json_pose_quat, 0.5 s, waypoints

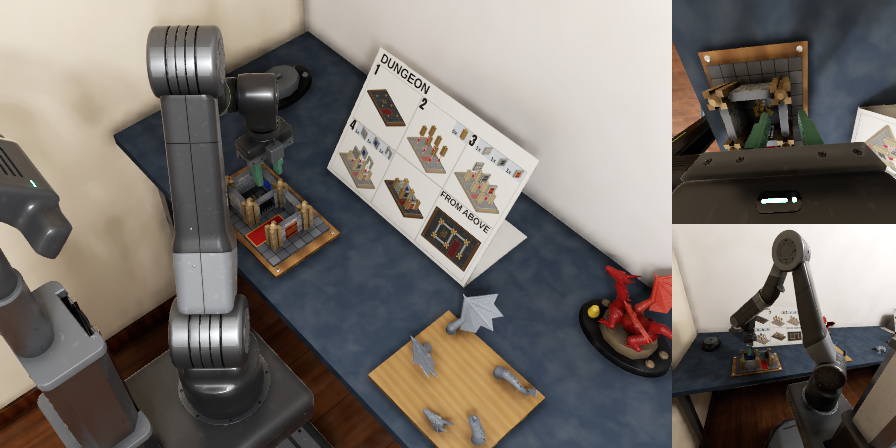R 403 303 72, 0 0 -100, 100 -2 0, 40. Base. Camera -191 -606 1271, 40 47 -79, 75 -66 -1
{"arm": {"position": [0.403, 0.303, 0.072], "rotation": [0.002, -0.713, -0.701, 0.000], "gripper": 0.040}, "base": [0.000, 0.000, 0.000]}

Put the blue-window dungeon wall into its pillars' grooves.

{"arm": {"position": [0.375, 0.303, 0.168], "rotation": [0.002, -0.713, -0.701, 0.001], "gripper": 0.050}}
